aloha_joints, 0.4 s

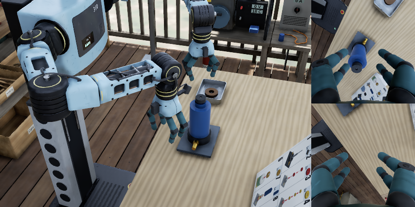R joints 98 55 -99 107 94 -86 82, 460 -221 254, 0 0 -100, 87 -50 0, 60, tips 19 -38 131, 19 38 131, -19 38 131, -19 -38 131. L joints 90 31 -88 95 90 -91 -82, 481 92 262, 1 -1 -100, 83 56 0, 61, tips 19 39 131, 19 -38 131, -19 -38 131, -19 38 131. Torso joints 766. Base. Camera 739 -1009 1017, -29 73 -62, 94 34 -4
[1.567, 0.547, -1.542, 1.664, 1.563, -1.588, -1.431, 0.54, 0.019, 0.039, 0.131, 0.019, -0.038, 0.131, -0.019, -0.038, 0.131, -0.019, 0.038, 0.131, 1.707, 0.953, -1.735, 1.873, 1.633, -1.497, 1.431, 0.53, 0.019, -0.038, 0.131, 0.019, 0.038, 0.131, -0.019, 0.038, 0.131, -0.019, -0.038, 0.131, 0.766, 0.000, 0.000, 0.000]

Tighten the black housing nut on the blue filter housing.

[1.598, 0.910, -1.537, 1.910, 1.602, -1.618, -1.513, 0.54, 0.019, 0.038, 0.131, 0.019, -0.038, 0.131, -0.019, -0.038, 0.131, -0.019, 0.039, 0.131, 1.710, 0.952, -1.734, 1.873, 1.635, -1.500, 1.431, 0.54, 0.019, -0.038, 0.131, 0.019, 0.039, 0.131, -0.019, 0.039, 0.131, -0.019, -0.039, 0.131, 0.765, 0.000, 0.000, 0.000]
